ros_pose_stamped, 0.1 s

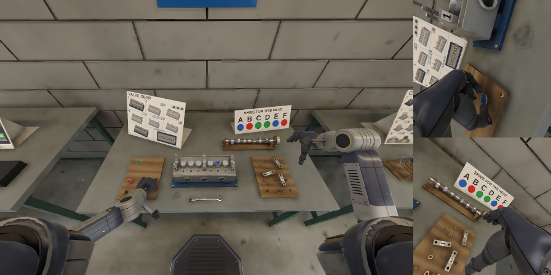R 467 -390 247, 0 0 -100, 100 0 0, 96, tips 15 -12 123, 21 106 124, 4 106 125, -13 107 122, -28 104 102. L 379 305 19, 19 42 -89, -91 41 0, 14, tips 17 -26 106, 17 -67 108, 6 -44 74, -10 -40 66, -22 -39 60. Base. Head 0 49. Camera 110 0 742, 66 0 -75, 0 -100 0
right_pose: {position: {x: 0.4668, y: -0.3900, z: 0.2474}, orientation: {x: 0.707, y: 0.707, z: 0.001, w: 0.001}}
right_gripper: {position: 0.0960}
right_thumb: {thumb_x: 0.0150, thumb_y: -0.0121, thumb_z: 0.1231}
right_index: {index_x: 0.0211, index_y: 0.1057, index_z: 0.1242}
right_middle: {middle_x: 0.0039, middle_y: 0.1063, middle_z: 0.1253}
right_ring: {ring_x: -0.0125, ring_y: 0.1067, ring_z: 0.1216}
right_little: {little_x: -0.0282, little_y: 0.1044, little_z: 0.1022}
left_pose: {position: {x: 0.3790, y: 0.3051, z: 0.0192}, orientation: {x: -0.527, y: 0.816, z: 0.129, w: 0.200}}
left_gripper: {position: 0.0138}
left_thumb: {thumb_x: 0.0169, thumb_y: -0.0263, thumb_z: 0.1059}
left_index: {index_x: 0.0173, index_y: -0.0666, index_z: 0.1075}
left_middle: {middle_x: 0.0064, middle_y: -0.0437, middle_z: 0.0742}
left_ring: {ring_x: -0.0101, ring_y: -0.0403, ring_z: 0.0655}
left_little: {little_x: -0.0218, little_y: -0.0386, little_z: 0.0596}
base: {forward: 0.0000, left: 0.0000, turn_left: 0.000}
head: {pan: 0.001, tilt: 0.851}

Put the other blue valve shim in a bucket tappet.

right_pose: {position: {x: 0.4670, y: -0.3899, z: 0.2474}, orientation: {x: 0.707, y: 0.707, z: 0.001, w: 0.001}}
left_pose: {position: {x: 0.3790, y: 0.3052, z: 0.0192}, orientation: {x: -0.527, y: 0.816, z: 0.129, w: 0.200}}
left_gripper: {position: 0.0105}
left_thumb: {thumb_x: 0.0178, thumb_y: -0.0274, thumb_z: 0.1062}
left_index: {index_x: 0.0183, index_y: -0.0616, index_z: 0.1075}
left_middle: {middle_x: 0.0064, middle_y: -0.0437, middle_z: 0.0738}
left_ring: {ring_x: -0.0101, ring_y: -0.0403, ring_z: 0.0654}
left_little: {little_x: -0.0215, little_y: -0.0387, little_z: 0.0592}
base: {forward: 0.0001, left: 0.0000, turn_left: 0.000}
